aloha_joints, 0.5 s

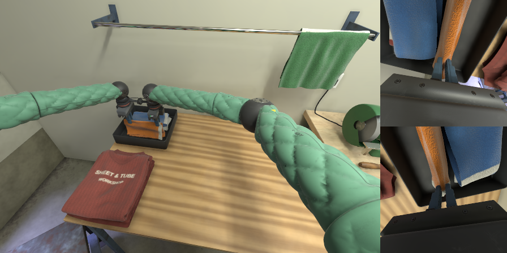R joints 76 2 -90 62 72 -80 -21, 902 188 889, 9 -1 -100, 99 -14 9, 11. L joints 81 44 -99 78 84 -69 -63, 925 351 888, 8 -2 -100, -99 14 -8, 8. Torso joints 766. Base. Head 0 41. Camera 153 6 1532, 75 0 -67, 0 -100 0
[1.415, 0.767, -1.722, 1.354, 1.467, -1.210, -1.094, 0.08, 1.320, 0.036, -1.576, 1.074, 1.265, -1.400, -0.362, 0.10, 0.766, 0.000, 0.000, 0.000, 0.002, 0.716]

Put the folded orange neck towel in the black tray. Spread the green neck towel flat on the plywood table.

[1.380, 0.708, -1.712, 1.247, 1.459, -1.173, -1.139, 0.05, 1.308, -0.010, -1.600, 0.941, 1.258, -1.345, -0.434, 0.07, 0.765, 0.000, 0.000, 0.000, 0.005, 0.717]
